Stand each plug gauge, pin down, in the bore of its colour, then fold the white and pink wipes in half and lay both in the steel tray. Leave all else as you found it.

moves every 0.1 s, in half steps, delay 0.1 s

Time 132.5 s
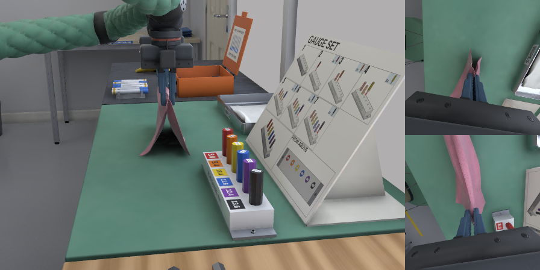C517 R482554495501600500599499514008e431466384 L476554542500600500599500513003e415524649

R536446545501500492500 L536444545501500492500e490482508
R544454561501498486500 L544454561502500488500
R553470575501498482500 L551470576503498484500
R560482584504500480500 L558480584504498478500
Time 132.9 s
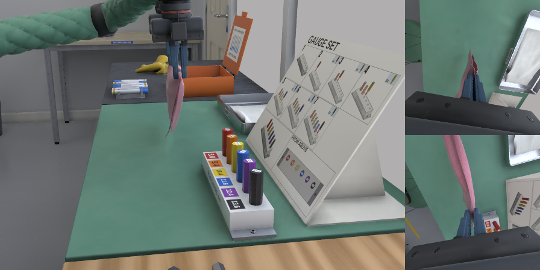C517 R491543506508600500599492515008e434462396 L484543553507600501599493513003e410521653

R566490583504500478500e532504589 L564490583504498476500
R571494578504500478500e530506591 L571492580504500476500
R579496569504498478500 L577494569504500480500
R587498559504498480500 L585496558504500480500e500510502
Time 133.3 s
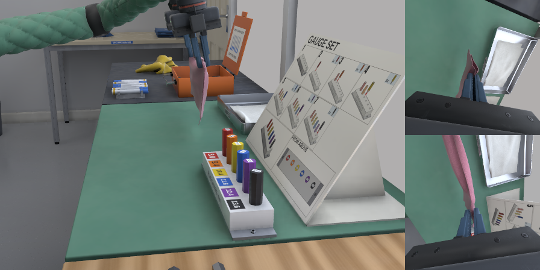C517 R506541524522597502596478514008e438462413 L499542571522597503596478514003e405522659

R595500548503500482500 L593498545503500482500e512506490
R598500540503500484500 L598498540503498484500e524506478
R601500535503500486500 L601498535503498486500e532512471
R604498533503500486500 L602496533503500486500e534510468
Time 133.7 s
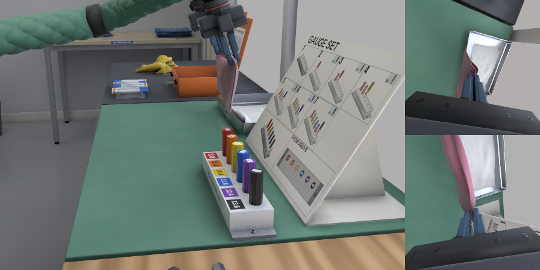C517 R527542535533594504593467515003e444467427 L520542582532594505593467514003e408522656

R604498531503500486500 L602496531503500486500e540506461
R602500531503498486500 L602498531503498486500e542512457
R606498532503498486500 L604496531503500486500e546508451
R604498531503500486500 L602498529503500486500
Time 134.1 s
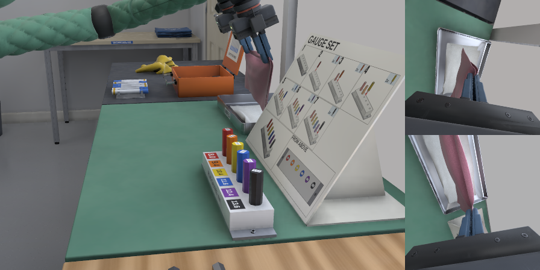C517 R549542543541591506590459515003e449476442 L542542590540591506590459514003e415522649

R600502531503500486500 L599500528503500486500
R593502527502500488500 L591502527502498488500
R575514522502500488500 L575512522502498488500
R554524516502500490500 L554522514502500490500e532518461
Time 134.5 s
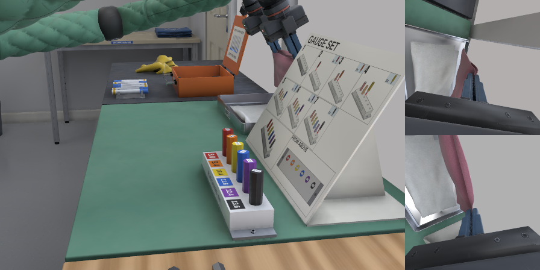C517 R570543550548588507586452514003e452489458 L563543597547588508587452514003e423523640

R527534507501500492500 L525534507501500492500e520524479
R500542500 L498540500e507530495
R473550493 L472548495e489538514
R453554489500500498500 L455552490e484538523
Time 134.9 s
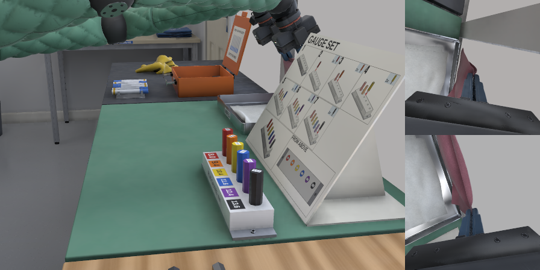C517 R575551552551586508584448514003e454493459 L567552599551586509584448514003e422527642

R441550487 L441550489
R432548485 L433550488
R430548485e502500478 L431548489
R429546487e499498484 L431548487
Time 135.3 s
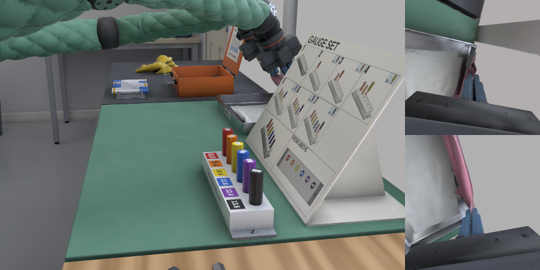C517 R562563550552585508584447514003e453487448 L555563597551585509584448514003e413533652

R431548487 L431548487
R430546485 L429546487e468528529
R432544485e504504491 L431546487e469522527
R433542486 L435542490
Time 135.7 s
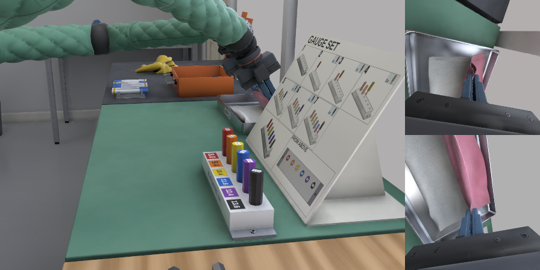C517 R548573547552585508584447514003e452481443 L540574595551585509584448514003e404538660

R445540490 L445538492
R459526490 L457526492500500500500
R469518490 L470518495
R479510494500500500518 L480512496500500500517
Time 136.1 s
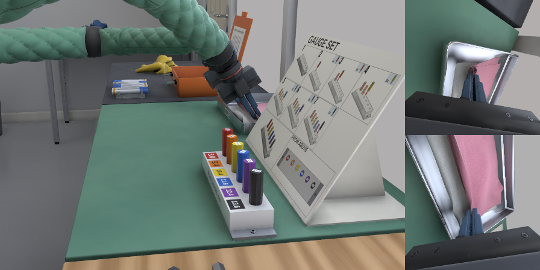C517 R537582546552585508584447514003e451480440 L529582593551585508584448514003e399541664

R491502496 L491502496
hold
L498496498
hold
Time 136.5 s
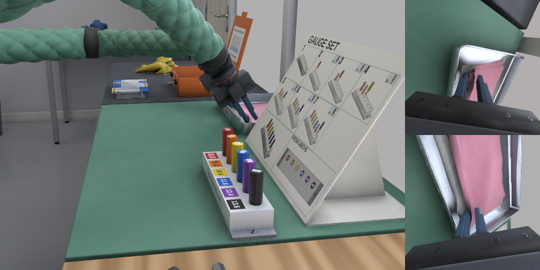C517 R535583545552585508584447514021e451480440 L528583593551585508584448514020e398542665

hold
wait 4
R496496497 L499494496
hold
hold
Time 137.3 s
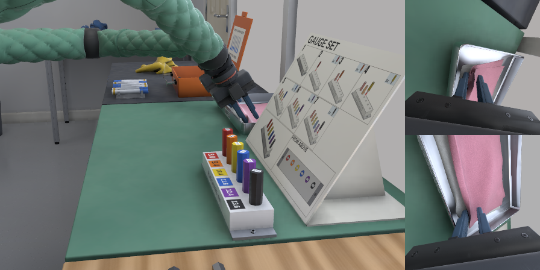C517 R535583545552585508584447514021e451480440 L528583593551585508584448514020e399541665

R498496498
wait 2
R496488497 L496488497
R492478497 L492478497
R489460496 L489460496
R484446497500500500503 L484444497500500500503
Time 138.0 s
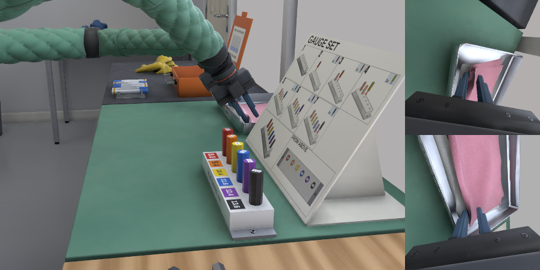C517 R534580545552585508584447514021e450478438 L527580593551585508584448514020e398540665

R478434496e490480500 L478432496e500476500
R471430493500500500511e487472496 L470428495500500500512
R457428490e484468489 L457428492
R443434490500500500514e482468485 L443434488500500500514
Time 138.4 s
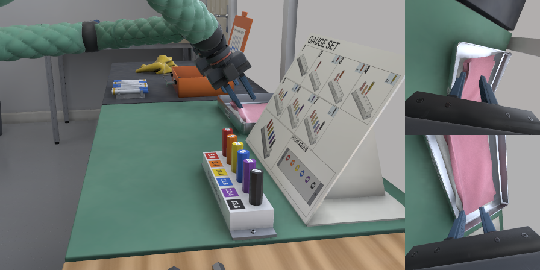C517 R529566544552585508584447514032e445468435 L522566592552585508584448514032e395534667

R429438487e479466482 L432438485
R421440488500500502511e475462481 L421438486502500500510
R425446486 L423446486
R435454488500500500503 L435454488500500500504
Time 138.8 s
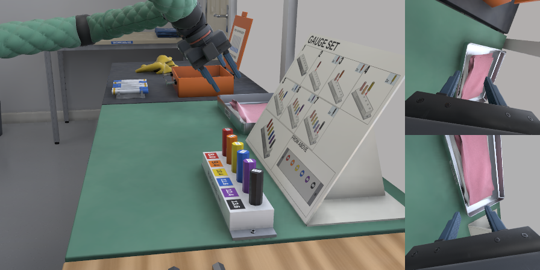C517 R514554542552585508584448514057e438457428 L507554589552585509584447513056e389529672

R453466489 L455468490
R471478493 L470478495
R487490496 L486488497
hold
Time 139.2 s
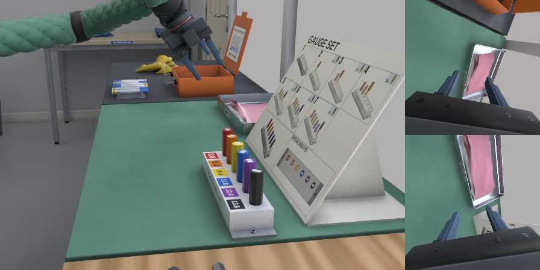C517 R506548540552585508584447514060e434453426 L498548588552585508584448514060e386528673

hold
hold
hold
hold
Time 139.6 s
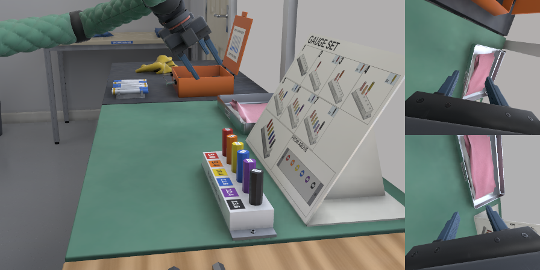C517 R506548540552585508584448514060e434453426 L498548588552585508584448514060e386528673

hold
hold
hold
hold
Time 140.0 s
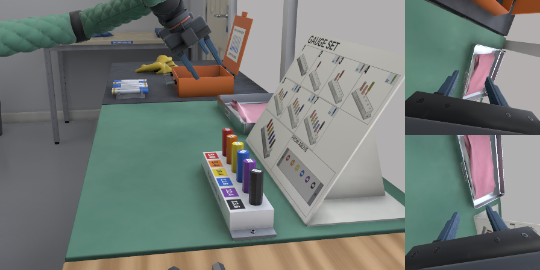C517 R506548540552585508584448514060e434453426 L498548588552585508584448514060e386528673

hold
hold
hold
hold
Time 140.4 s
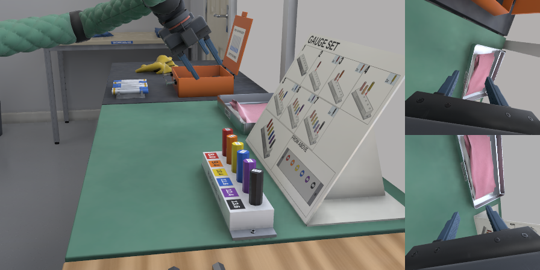C517 R506548540552585508584448514060e434453426 L498548588552585508584448514060e386528673

done
